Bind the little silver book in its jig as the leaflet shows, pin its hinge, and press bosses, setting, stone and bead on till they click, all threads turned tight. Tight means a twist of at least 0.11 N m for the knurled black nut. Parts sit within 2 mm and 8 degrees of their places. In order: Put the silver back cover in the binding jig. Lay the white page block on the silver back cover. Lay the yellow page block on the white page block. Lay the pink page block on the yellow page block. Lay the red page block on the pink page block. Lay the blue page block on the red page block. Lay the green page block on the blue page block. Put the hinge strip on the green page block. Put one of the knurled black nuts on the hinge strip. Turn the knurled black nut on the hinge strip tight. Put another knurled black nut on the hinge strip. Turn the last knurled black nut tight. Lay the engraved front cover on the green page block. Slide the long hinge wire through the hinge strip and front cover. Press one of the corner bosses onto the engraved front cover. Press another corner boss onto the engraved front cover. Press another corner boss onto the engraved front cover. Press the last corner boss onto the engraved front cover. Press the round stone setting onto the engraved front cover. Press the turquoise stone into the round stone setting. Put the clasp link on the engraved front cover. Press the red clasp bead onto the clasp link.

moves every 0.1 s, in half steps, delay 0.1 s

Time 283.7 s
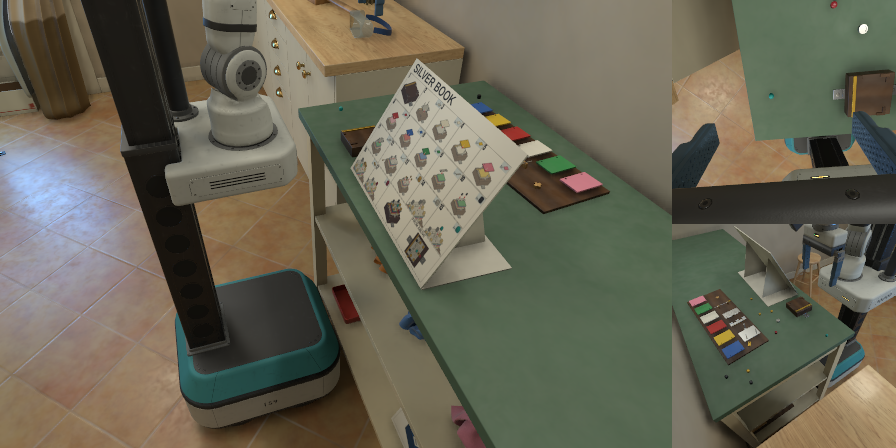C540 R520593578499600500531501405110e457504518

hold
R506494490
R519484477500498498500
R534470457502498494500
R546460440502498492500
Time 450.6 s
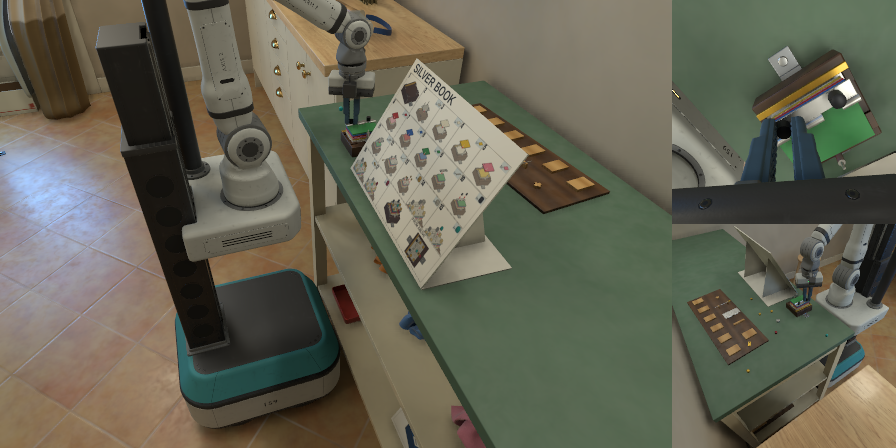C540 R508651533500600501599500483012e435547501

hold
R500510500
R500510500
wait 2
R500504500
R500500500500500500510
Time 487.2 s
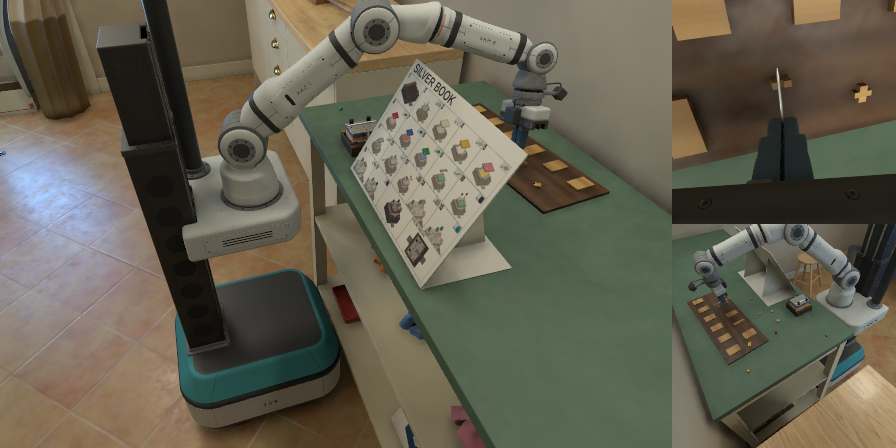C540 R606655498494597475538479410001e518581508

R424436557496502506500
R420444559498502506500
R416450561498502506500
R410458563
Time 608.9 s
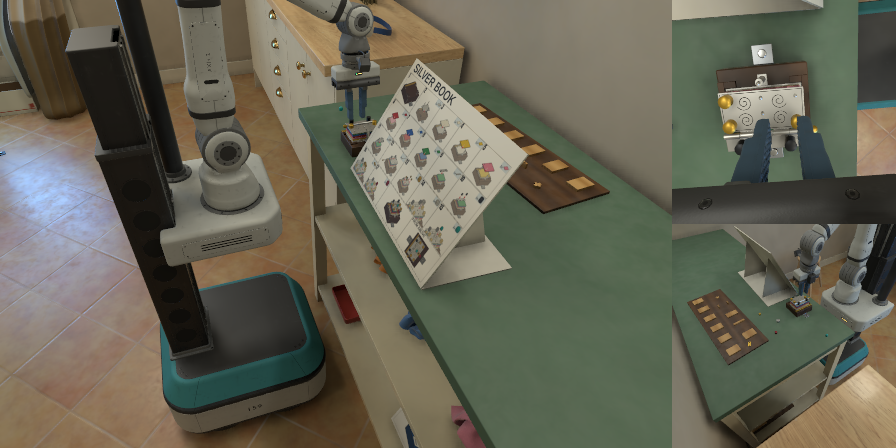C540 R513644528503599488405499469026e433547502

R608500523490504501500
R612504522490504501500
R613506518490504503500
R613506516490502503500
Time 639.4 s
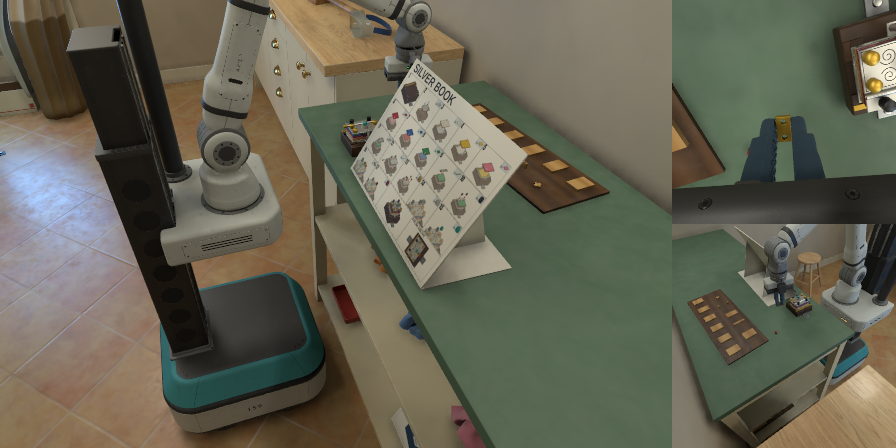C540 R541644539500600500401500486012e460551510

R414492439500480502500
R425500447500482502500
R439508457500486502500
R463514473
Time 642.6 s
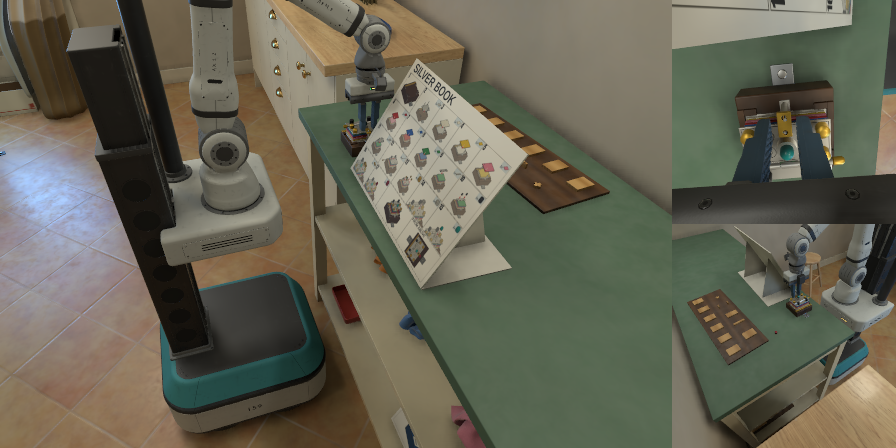C540 R518649522500600500405500470020e439547503

R533476537498500500506
R552496558496500497500
R565508572494500497503
R570508579494498499500
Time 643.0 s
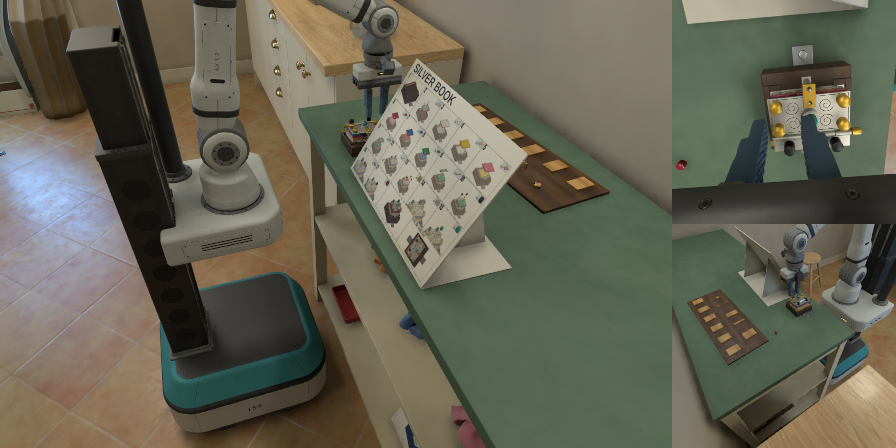C540 R525643530500600499405500470027e444547505

R570504579496498499500
R570504577496498497500
R568514574497500495500
R565530572494500497500
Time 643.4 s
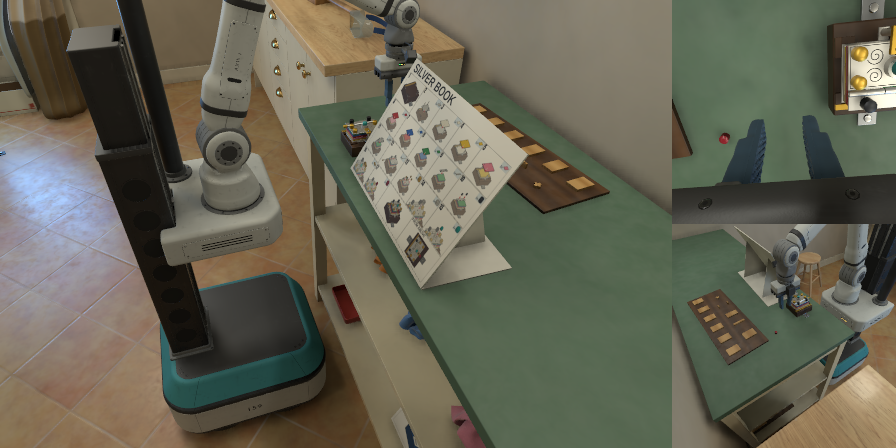C540 R539645546501600495405499469030e461552514

R558542563494498497500
R545550551496498497500
R528544532
R514532516
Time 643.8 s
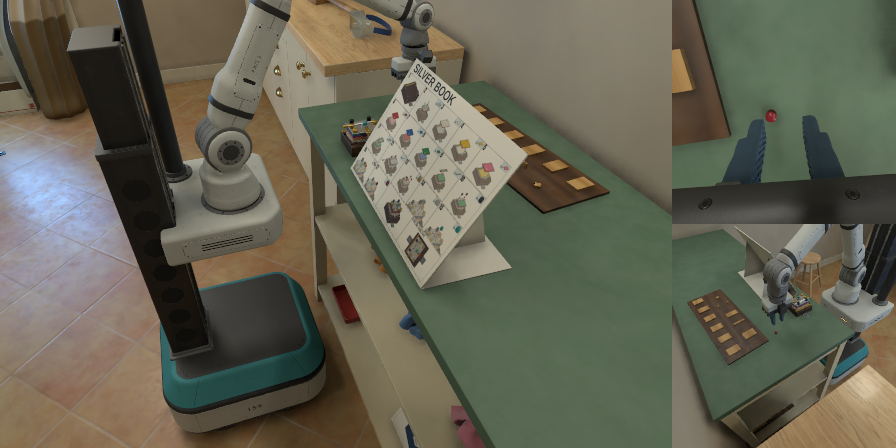C540 R551653559502600490405499468030e475560524

R505518505500500498500
R502510502
R500504500
hold
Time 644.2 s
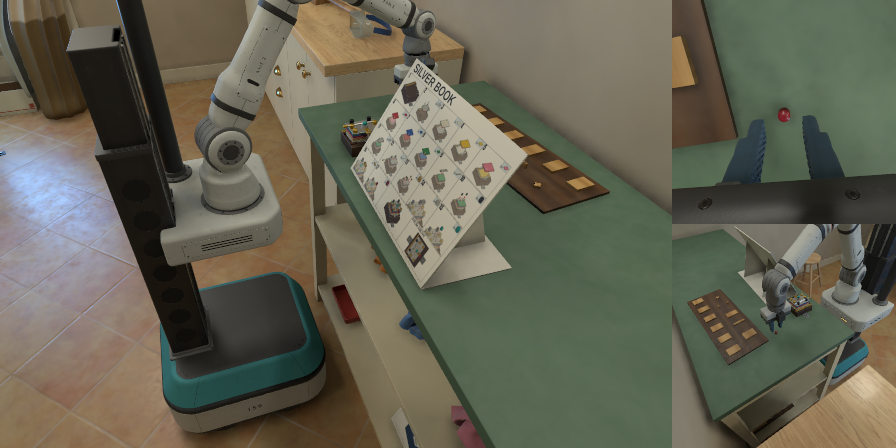C540 R553658562503599490405500468030e478562526

hold
R500500500
hold
R500508498500500500497
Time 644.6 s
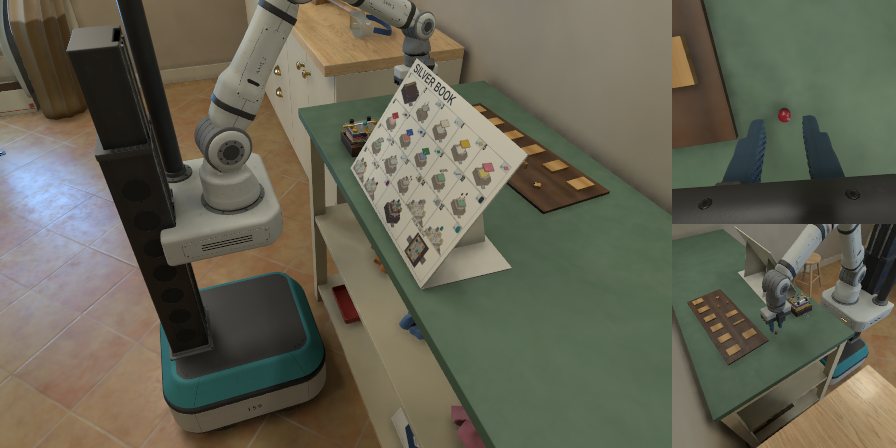C540 R553658562503599490405500468030e478562526

R501520494
R501530492
R501532496500500500497
R500524498
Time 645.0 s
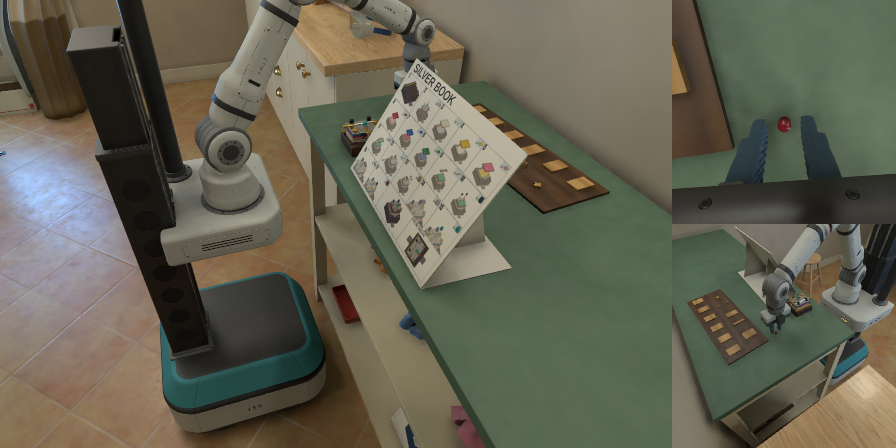C540 R554662560503599490405500468026e479563527

R500514500
hold
hold
R500500500
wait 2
R500500500500500500474
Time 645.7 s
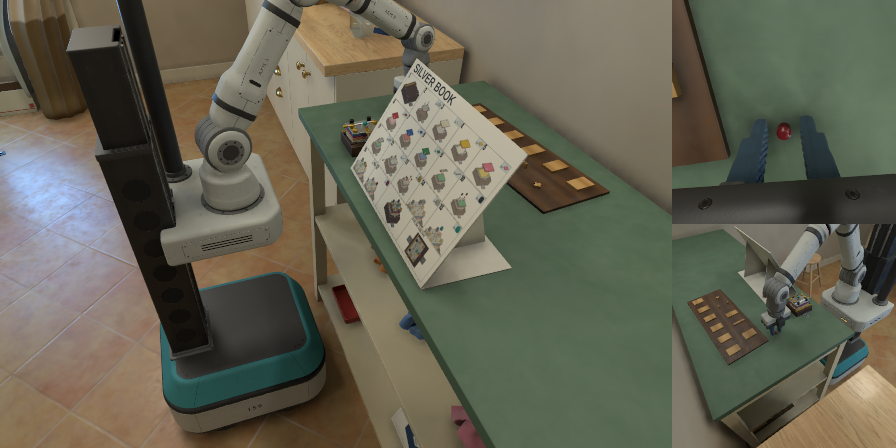C540 R554665561503599490405500469026e480564527

hold
hold
hold
hold
hold
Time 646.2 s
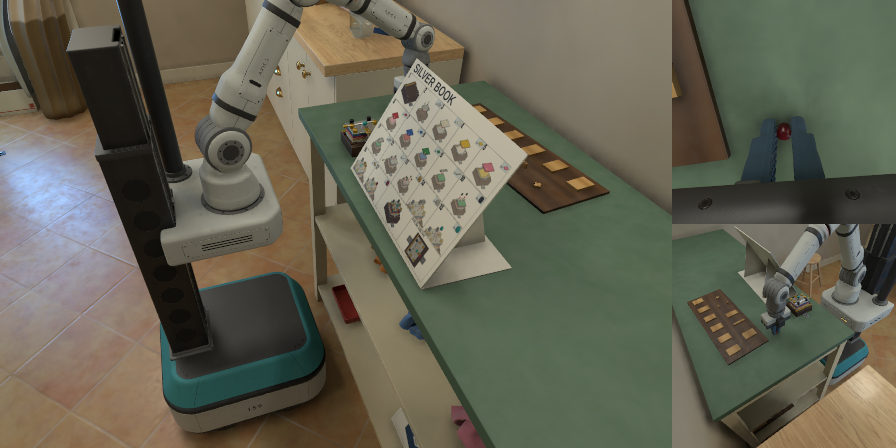C540 R554665561503599490405500469012e480564527

R498486498
R498466498500498500500
R488442486500492500500
R471428466500484500500
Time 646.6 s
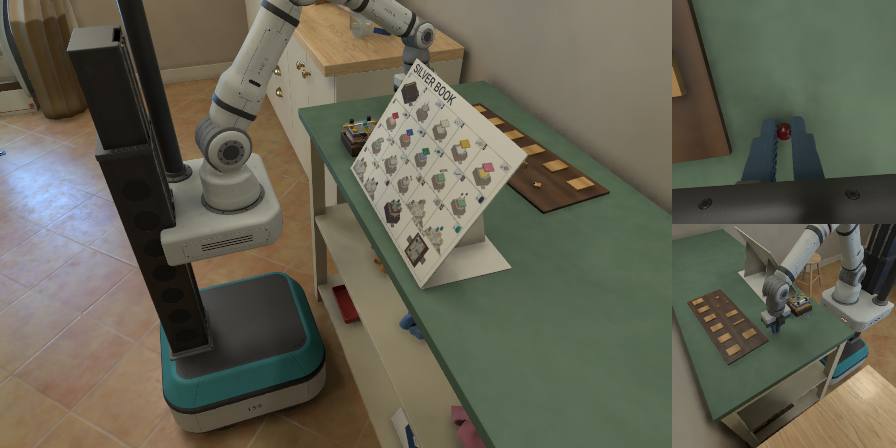C540 R554662560503599490405500468011e479563527

R451426445500478500500
R439436431500472502500
R434454424500470502500
R429474419498470502500
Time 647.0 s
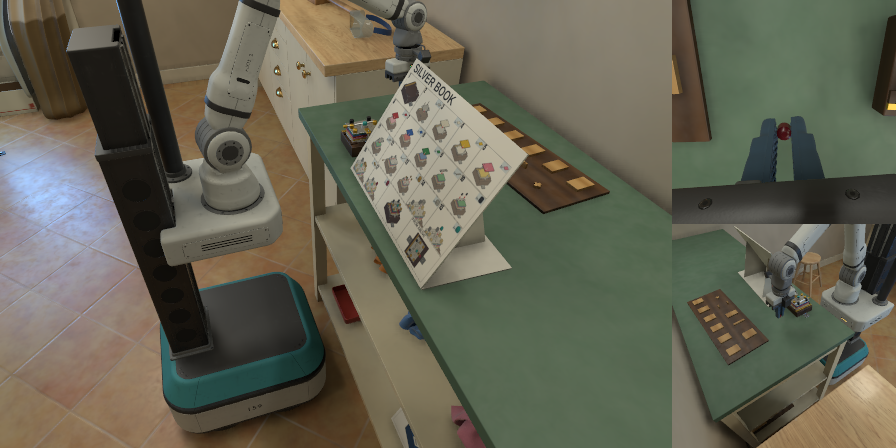C540 R545648550505599491411501454011e465554517

R425486417498472502500
R427486415498472502500
R431488419500474502500
R438494427500476500500
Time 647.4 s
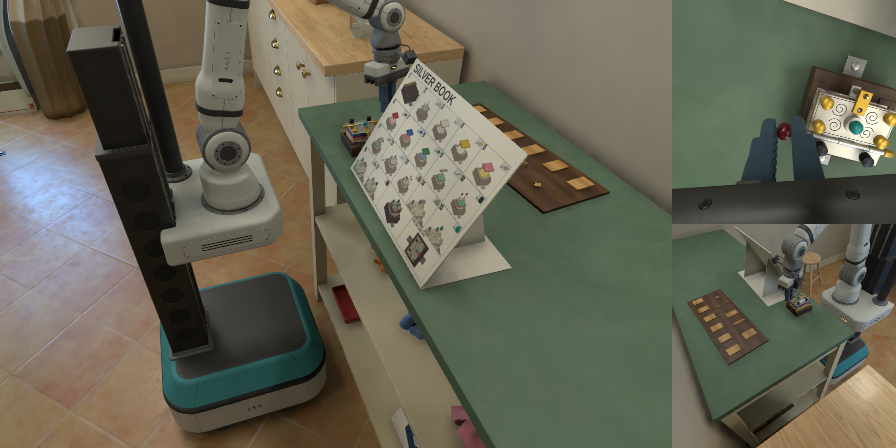C540 R530644533507599492423500436011e447548507

R451504445498482500500
R471514466498488502500
R488516486
R499512496
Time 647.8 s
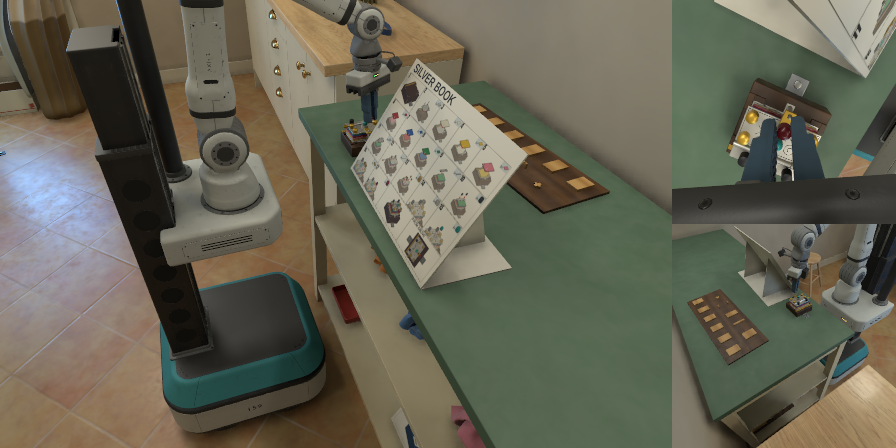C540 R519644521508599493433500426011e435547502

hold
R500502500
hold
hold
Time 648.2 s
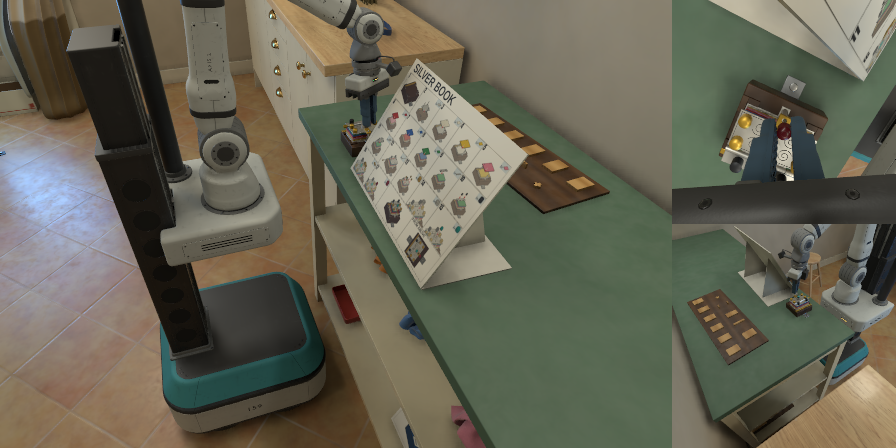C540 R519646520507599493433500426011e435547502

hold
R500510500
R500518500
R500518500
R498514500
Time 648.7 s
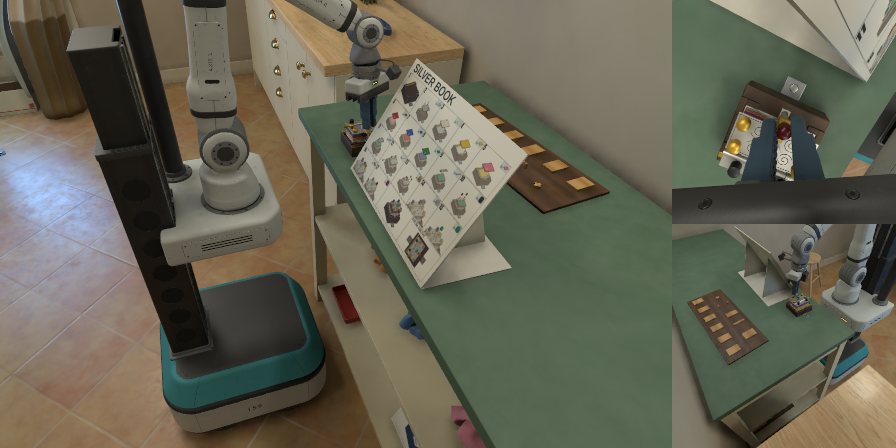C540 R519648520507599493433500426011e436547502

hold
R500502500
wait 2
R500504500
R500506500
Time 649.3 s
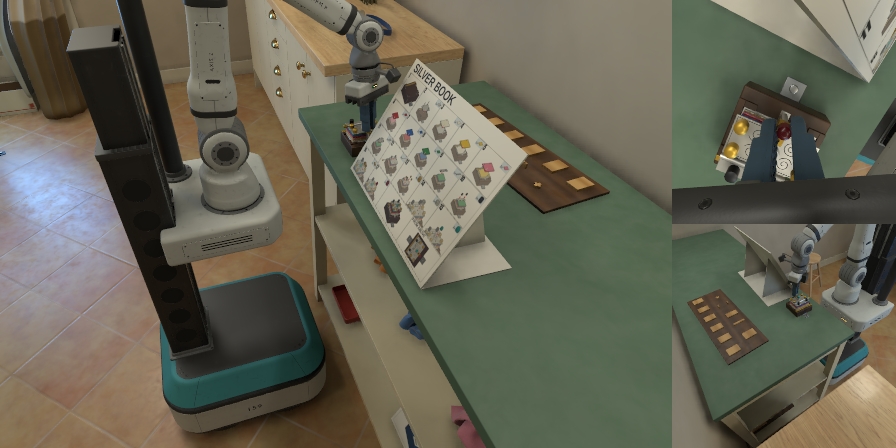C540 R519650520507599493433500426011e437547502

R500508500
R500510500
hold
hold
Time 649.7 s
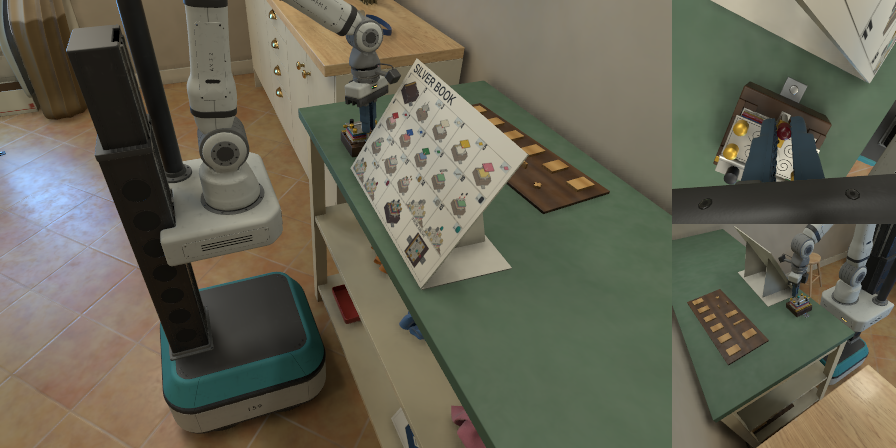C540 R519650520508599493433500426011e437547502

R500502502
R500498502
R500494502
R500490500
hold
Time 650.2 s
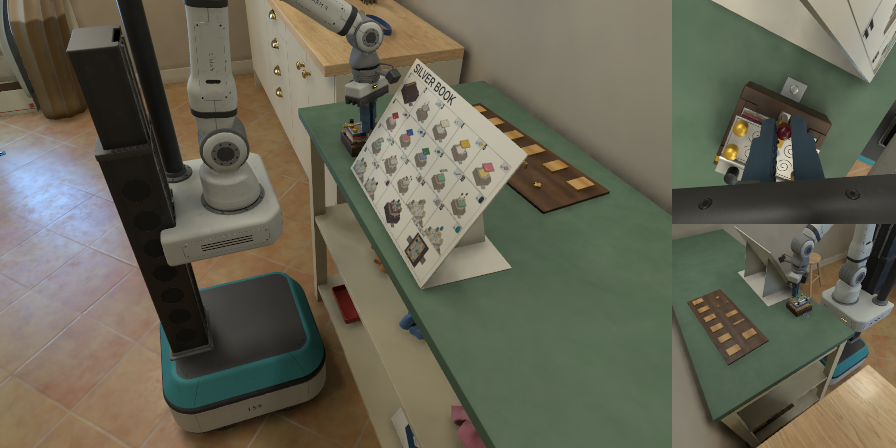C540 R519650520507599493433500426011e437547502

hold
hold
R500500498
R500502498500500500510
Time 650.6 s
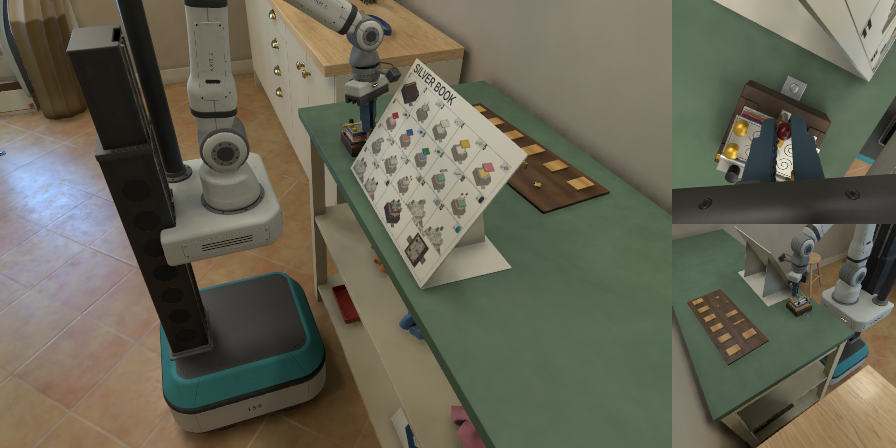C540 R519649520507600493433500426011e437547502

R500502498500500500509
hold
hold
R500496500
